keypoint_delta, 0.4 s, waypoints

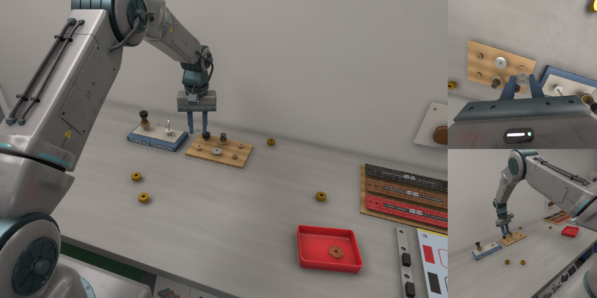R -66 528 834, 1 100 0, -100 1 -5, 29. Base. Camera 1435, 2 58 81, 100 -3 0

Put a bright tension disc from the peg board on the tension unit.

R453427527495500500507500501 B500500500
